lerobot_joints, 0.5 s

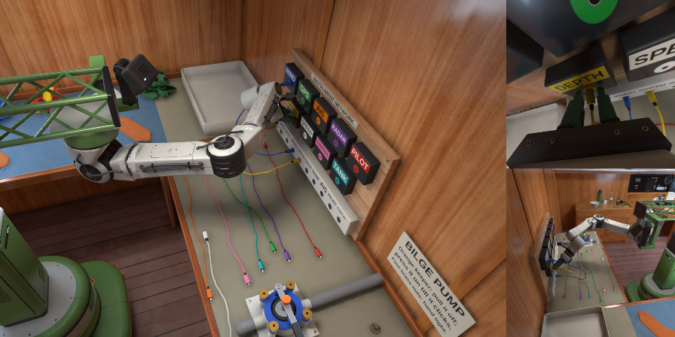R joints 32 100 -90 86 -116 53 74, 1006 161 1026, 74 21 -64, 1 -95 -30, 27. Torso joints 332. Base. Camera 453 -827 1865, 28 64 -71, 94 -34 5
{"j1.pos": 31.9, "j2.pos": 100.3, "j3.pos": -90.4, "j4.pos": 85.9, "j5.pos": -116.2, "j6.pos": 53.1, "j7.pos": 74.0, "grip.pos": 28, "t1.pos": 332.5, "forward.pos": 0.0, "left.pos": 0.0, "turn_left.pos": 0.0}

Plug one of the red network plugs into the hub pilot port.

{"j1.pos": 36.3, "j2.pos": 103.7, "j3.pos": -87.7, "j4.pos": 94.0, "j5.pos": -114.7, "j6.pos": 56.4, "j7.pos": 77.3, "grip.pos": 28, "t1.pos": 332.5, "forward.pos": 0.2, "left.pos": 0.0, "turn_left.pos": 0.0}
